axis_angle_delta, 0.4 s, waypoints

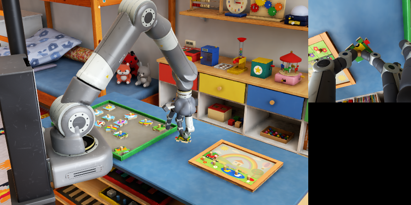R 559 191 88, 0 0 -100, -1 100 0, 6, tips 0 -17 175, 30 95 176, 0 12 178, -30 95 176. Base. Camera -130 -1078 845, 37 84 -39, 91 -40 -2

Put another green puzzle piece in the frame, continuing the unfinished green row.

position: 8.4 -13.0 -0.6; rotation: -0.02 -0.02 -1.00 18.5; gripper: 0.0; thumb: 0.0 1.1 -0.4; index: 0.0 0.0 0.0; middle: 0.0 -1.8 -0.8; ring: 0.0 0.0 0.0
